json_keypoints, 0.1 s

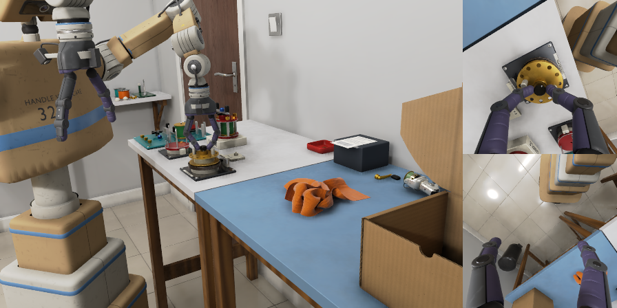R 335 -234 1083, 0 0 -100, 0 100 0, 126, tips 0 -74 146, 0 74 147. L 359 249 905, 0 0 -100, -93 -37 0, 17, tips 0 17 146, 0 -17 146. Base. Camera 822 -867 1236, -31 91 -29, 95 30 -5
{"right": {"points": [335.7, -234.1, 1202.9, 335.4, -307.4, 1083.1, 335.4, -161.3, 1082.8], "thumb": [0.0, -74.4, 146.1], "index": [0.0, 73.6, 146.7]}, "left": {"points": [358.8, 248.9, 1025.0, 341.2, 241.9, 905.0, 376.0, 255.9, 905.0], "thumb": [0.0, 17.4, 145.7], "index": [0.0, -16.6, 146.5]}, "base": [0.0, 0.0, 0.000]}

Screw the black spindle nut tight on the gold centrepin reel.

{"right": {"points": [335.4, -234.4, 1203.0, 335.2, -307.6, 1083.1, 335.3, -161.5, 1082.9]}, "left": {"points": [358.8, 249.6, 1032.7, 340.1, 238.6, 912.7, 376.8, 260.5, 912.6], "thumb": [0.0, 19.7, 145.4], "index": [0.0, -19.6, 146.5]}}
